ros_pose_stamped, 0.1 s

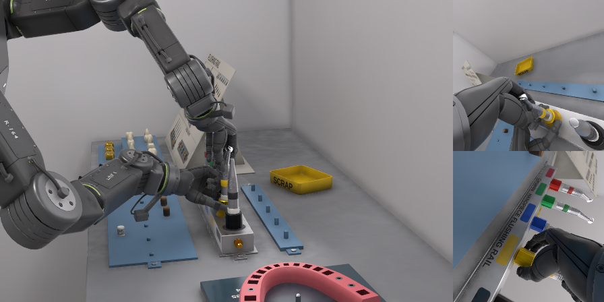R 541 -71 55, 81 -42 -41, 46 89 0, 27, tips 13 20 105, 20 61 105, 6 58 106, -8 34 56, -18 33 50. L 539 -68 133, 0 0 -100, -62 -78 0, 8, tips 14 -28 104, 18 -50 106, 4 -45 105, -11 -41 103, -24 -42 92. Base. Camera 329 -1433 514, 15 96 -25, 99 -16 -3
right_pose: {position: {x: 0.5408, y: -0.0708, z: 0.0552}, orientation: {x: 0.201, y: 0.816, z: -0.128, w: 0.526}}
right_gripper: {position: 0.0274}
right_thumb: {thumb_x: 0.0125, thumb_y: 0.0197, thumb_z: 0.1047}
right_index: {index_x: 0.0203, index_y: 0.0610, index_z: 0.1054}
right_middle: {middle_x: 0.0056, middle_y: 0.0584, middle_z: 0.1058}
right_ring: {ring_x: -0.0083, ring_y: 0.0341, ring_z: 0.0555}
right_little: {little_x: -0.0179, little_y: 0.0329, little_z: 0.0500}
left_pose: {position: {x: 0.5386, y: -0.0683, z: 0.1327}, orientation: {x: -0.944, y: 0.330, z: 0.001, w: 0.002}}
left_gripper: {position: 0.0075}
left_thumb: {thumb_x: 0.0136, thumb_y: -0.0276, thumb_z: 0.1040}
left_index: {index_x: 0.0179, index_y: -0.0504, index_z: 0.1063}
left_middle: {middle_x: 0.0037, middle_y: -0.0452, middle_z: 0.1053}
left_ring: {ring_x: -0.0107, ring_y: -0.0412, ring_z: 0.1026}
left_little: {little_x: -0.0235, little_y: -0.0422, little_z: 0.0918}
base: {forward: 0.0000, left: 0.0000, turn_left: 0.000}

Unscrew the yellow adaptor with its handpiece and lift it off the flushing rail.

right_pose: {position: {x: 0.5410, y: -0.0718, z: 0.0551}, orientation: {x: 0.201, y: 0.816, z: -0.128, w: 0.526}}
right_gripper: {position: 0.0107}
right_thumb: {thumb_x: 0.0136, thumb_y: 0.0311, thumb_z: 0.1017}
right_index: {index_x: 0.0193, index_y: 0.0532, index_z: 0.1040}
right_middle: {middle_x: 0.0051, middle_y: 0.0503, middle_z: 0.1034}
right_ring: {ring_x: -0.0083, ring_y: 0.0341, ring_z: 0.0535}
right_little: {little_x: -0.0179, little_y: 0.0329, little_z: 0.0485}
left_pose: {position: {x: 0.5385, y: -0.0697, z: 0.1326}, orientation: {x: -0.947, y: 0.322, z: 0.002, w: 0.001}}
left_gripper: {position: 0.0000}
left_thumb: {thumb_x: 0.0176, thumb_y: -0.0461, thumb_z: 0.0970}
left_index: {index_x: 0.0167, index_y: -0.0345, index_z: 0.0999}
left_middle: {middle_x: 0.0042, middle_y: -0.0389, middle_z: 0.1019}
left_ring: {ring_x: -0.0107, ring_y: -0.0416, ring_z: 0.1026}
base: {forward: 0.0000, left: -0.0001, turn_left: 0.000}
